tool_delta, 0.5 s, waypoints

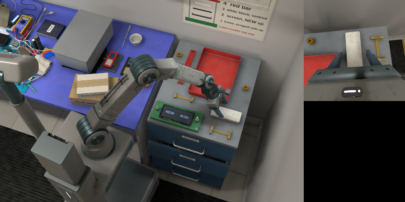R 285 1623 908, 47 87 -17, -34 0 -94, 74. Base. Camera 1689, -3 86 51, 100 4 0

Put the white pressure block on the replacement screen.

R498498540 B500500500
